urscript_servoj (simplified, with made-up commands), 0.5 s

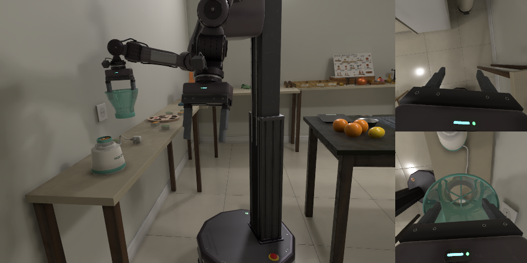R joints 25 -7 -23 80 14 -106 -60, 543 -51 250, 0 0 -100, 94 -34 0, 100. L joints -11 112 -48 110 -21 -15 162, 293 578 215, 19 29 -94, 85 -53 1, 76. Torso joints 945. Base. Camera 392 1141 383, -14 -95 -26, -98 16 -6
right: servoj([0.4364, -0.1217, -0.3941, 1.3902, 0.2428, -1.8430, -1.0485])
right: rq_move(24)
left: servoj([-0.2006, 1.9518, -0.8345, 1.9188, -0.3649, -0.2680, 2.8217])
left: rq_move(79)
set_torso([0.945])
set_base([0.000, 0.000, 0.0000])

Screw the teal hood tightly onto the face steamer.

right: servoj([0.4362, -0.1214, -0.3933, 1.3911, 0.2428, -1.8435, -1.0491])
right: rq_move(12)
left: servoj([-0.2001, 1.9516, -0.8327, 1.9194, -0.3672, -0.2688, 2.8223])
set_base([0.000, 0.001, 0.0553])
